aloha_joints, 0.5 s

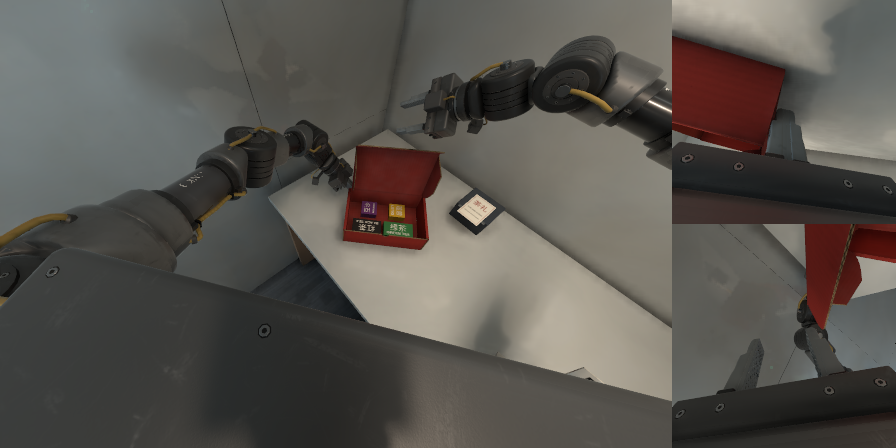R joints 90 31 -85 95 -41 0 45, 644 -30 367, 37 72 -59, -81 -7 -59, 52. L joints 70 7 -104 30 -43 41 41, 651 67 48, -2 -67 -74, 99 7 -9, 0. Torso joints 805. Base. Camera 115 14 705, 50 12 -86, 23 -97 0
[1.217, 0.120, -1.809, 0.519, -0.754, 0.710, 0.707, 0.00, 1.574, 0.544, -1.486, 1.657, -0.713, -0.002, 0.777, 0.47, 0.805, 0.000, 0.000, 0.000]

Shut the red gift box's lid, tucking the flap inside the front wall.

[1.211, 0.138, -1.776, 0.550, -0.760, 0.669, 0.711, 0.00, 1.572, 0.418, -1.523, 1.336, -0.810, 0.266, 0.755, 0.47, 0.805, 0.000, 0.000, 0.000]
